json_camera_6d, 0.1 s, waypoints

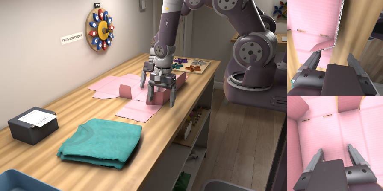R 33 -44 1178, -19 98 1, -88 -18 43, 80. L 74 22 968, -2 89 46, 88 23 -41, 86. Base. Camera 492, -3 -90 -43
{"right": {"position": [0.033, -0.044, 1.178], "rotation": [-0.426, -0.073, -0.902, -0.884, -0.178, 0.432], "gripper": 0.080}, "left": {"position": [0.074, 0.022, 0.968], "rotation": [0.468, -0.401, 0.788, 0.883, 0.234, -0.406], "gripper": 0.086}, "base": [0.000, 0.000, 0.000]}

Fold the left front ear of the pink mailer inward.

{"right": {"position": [0.033, -0.033, 1.180], "rotation": [-0.419, -0.071, -0.905, -0.887, -0.178, 0.425], "gripper": 0.080}, "left": {"position": [0.076, 0.013, 0.989], "rotation": [0.468, -0.398, 0.789, 0.883, 0.233, -0.407], "gripper": 0.086}, "base": [0.000, 0.000, -0.001]}
